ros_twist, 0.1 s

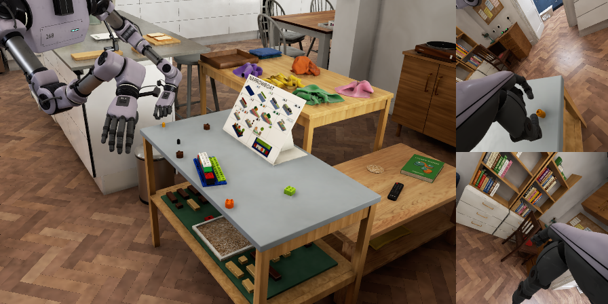R 663 -348 341, 6 -29 -96, 52 -81 27, 96, tips 15 -12 123, 26 105 124, 5 106 125, -16 106 122, -40 102 103. L 210 417 46, 0 0 -100, -11 99 0, 18, tips 15 -24 108, 23 -69 109, 5 -44 74, -11 -40 66, -27 -37 59. Base. Camera 1402 -1146 869, -41 79 -46, 88 47 1

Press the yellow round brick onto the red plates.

right_twist: {linear: {x: 0.000, y: 0.000, z: 0.000}, angular: {x: 0.00, y: 0.00, z: 0.00}}
right_gripper: {position: 0.096}
right_thumb: {thumb_x: 0.000, thumb_y: 0.000, thumb_z: 0.000}
right_index: {index_x: 0.000, index_y: 0.000, index_z: 0.000}
right_middle: {middle_x: 0.000, middle_y: 0.000, middle_z: 0.000}
right_ring: {ring_x: 0.000, ring_y: 0.000, ring_z: 0.000}
right_little: {little_x: 0.000, little_y: 0.000, little_z: 0.000}
left_twist: {linear: {x: 0.009, y: -0.007, z: -0.038}, angular: {x: 0.00, y: 0.00, z: 0.00}}
left_gripper: {position: 0.017}
left_thumb: {thumb_x: 0.005, thumb_y: -0.015, thumb_z: -0.006}
left_index: {index_x: -0.001, index_y: 0.010, index_z: 0.000}
left_middle: {middle_x: 0.000, middle_y: 0.000, middle_z: 0.000}
left_ring: {ring_x: 0.000, ring_y: 0.000, ring_z: 0.000}
left_little: {little_x: 0.000, little_y: 0.000, little_z: 0.000}
cmd_vel: {linear: {x: 0.000, y: 0.000}, angular: {z: 0.00}}
